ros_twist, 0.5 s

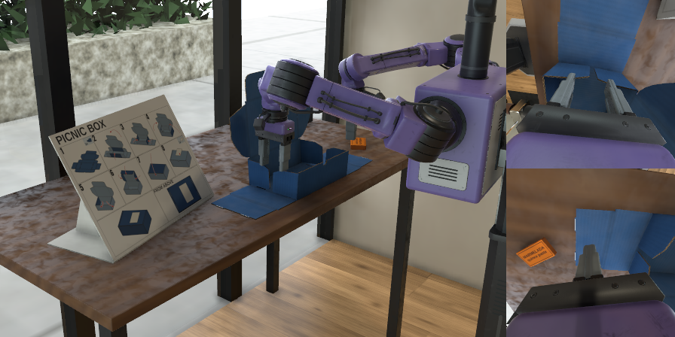R 457 -248 79, -1 1 -100, -17 99 1, 0. L 508 123 88, 1 -1 -100, 99 -11 1, 56. Base. Camera -337 1499 671, 52 -78 -35, -83 -55 0

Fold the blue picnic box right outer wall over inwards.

right_twist: {linear: {x: 0.002, y: -0.084, z: -0.051}, angular: {x: -0.02, y: -0.03, z: -0.44}}
right_gripper: {position: 0.000}
left_twist: {linear: {x: 0.000, y: 0.000, z: 0.000}, angular: {x: 0.00, y: 0.00, z: 0.00}}
left_gripper: {position: 0.057}
cmd_vel: {linear: {x: 0.000, y: 0.000}, angular: {z: 0.000}}
